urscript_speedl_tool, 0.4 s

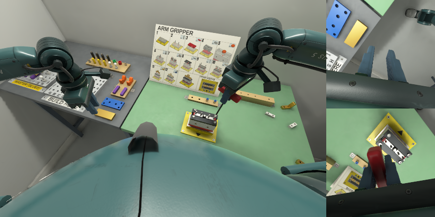R 223 351 290, 1 100 -1, -80 0 -60, 17. L -249 381 272, 0 100 0, 11 0 -99, 24. Base. Head -6 55. Camera 563, 0 82 57, 100 0 0

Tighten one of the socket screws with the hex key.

speedl(in_tool([0.000, -0.004, 0.019, 0.00, 0.00, 0.00]), a=5) # right
rq_move(255) # right
speedl(in_tool([0.000, 0.000, 0.000, 0.00, 0.00, 0.00]), a=5) # left
rq_move(199) # left
set_base([0.000, 0.000, 0.000])
set_head([0.00, 0.00])
